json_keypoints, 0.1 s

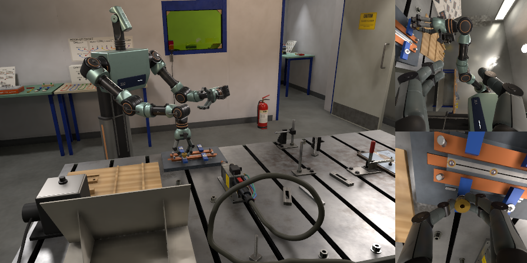R 630 -124 72, 0 0 -100, 46 89 0, 18, tips 0 -18 145, 12 15 146, -12 20 146. L 545 145 295, -6 -100 -4, -7 -3 100, 64, tips 0 41 146, 12 -40 147, -12 -40 147. Base. Camera 1571 -1183 707, -58 74 -34, 79 61 -4
{"right": {"points": [630.6, -123.3, 191.7, 621.2, -140.5, 71.7, 639.1, -106.5, 71.6], "thumb": [0.0, -18.0, 144.7], "index": [11.5, 14.8, 145.6], "middle": [-11.5, 20.3, 145.6]}, "left": {"points": [552.5, 264.5, 300.0, 541.9, 143.4, 337.2, 548.0, 146.3, 253.4], "thumb": [0.0, 41.2, 145.7], "index": [11.5, -39.9, 146.6], "middle": [-11.5, -39.9, 146.6]}, "base": [0.0, 0.0, 0.000]}

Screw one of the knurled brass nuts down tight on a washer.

{"right": {"points": [633.1, -123.1, 190.6, 623.2, -130.5, 70.6, 642.8, -117.6, 70.5], "thumb": [0.0, 3.5, 134.7], "index": [11.5, 0.3, 139.8], "middle": [-11.5, 0.5, 137.9]}, "left": {"points": [553.5, 264.2, 299.6, 543.0, 143.1, 336.7, 548.9, 146.0, 253.1], "thumb": [0.0, 40.7, 145.3], "index": [11.5, -39.7, 146.8], "middle": [-11.5, -39.7, 146.8]}, "base": [0.1, 0.1, 0.000]}
